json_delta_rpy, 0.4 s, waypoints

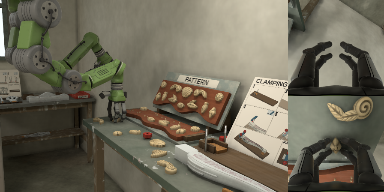R 458 -27 15, 0 0 -100, -3 100 0, 25, tips 18 -21 147, 18 20 147, -18 20 146, -18 -20 147. L 586 300 205, 59 12 -80, -37 92 -13, 19, tips 19 17 147, 18 -18 147, -18 -18 147, -18 17 147. Base. Camera -111 -1268 371, 50 85 -17, 87 -50 2

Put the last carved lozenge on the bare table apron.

{"right": {"position": {"x": 0.0, "y": 0.1, "z": -1.5}, "rotation": {"roll": 0.0, "pitch": -0.1, "yaw": 0.0}, "grip": 0.11, "thumb": {"thumb_x": 0.0, "thumb_y": 6.0, "thumb_z": -0.1}, "index": {"index_x": 0.0, "index_y": -5.1, "index_z": -0.1}, "middle": {"middle_x": 0.0, "middle_y": -4.0, "middle_z": 0.0}, "ring": {"ring_x": 0.0, "ring_y": 5.0, "ring_z": 0.0}}, "left": {"position": {"x": 0.0, "y": 0.4, "z": -0.1}, "rotation": {"roll": 0.2, "pitch": -0.2, "yaw": 0.0}, "grip": 0.16, "thumb": {"thumb_x": 0.3, "thumb_y": 0.7, "thumb_z": 0.4}, "index": {"index_x": 0.0, "index_y": 0.3, "index_z": -0.1}, "middle": {"middle_x": 0.0, "middle_y": 0.4, "middle_z": -0.1}, "ring": {"ring_x": 0.0, "ring_y": -0.4, "ring_z": -0.1}}, "base": {"forward": -0.6, "left": -0.2, "turn_left": 0.0}}
